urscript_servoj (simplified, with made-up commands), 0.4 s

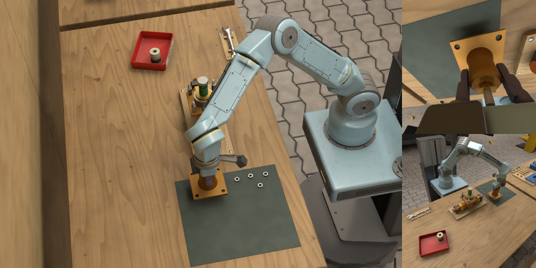R joints 1 37 39 88 -47 76 22, 560 222 88, -1 -1 -100, 1 -100 1, 46. Torso joints 426. Base. Camera 693 1209 1480, -8 -64 -77, -98 18 -5
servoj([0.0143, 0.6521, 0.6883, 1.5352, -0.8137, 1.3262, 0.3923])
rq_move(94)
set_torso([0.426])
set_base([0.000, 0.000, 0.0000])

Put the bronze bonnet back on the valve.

servoj([0.2076, 0.4920, 0.7466, 1.5356, -0.7795, 1.4963, 0.1497])
rq_move(128)
set_torso([0.427])
set_base([0.000, 0.000, -0.0002])
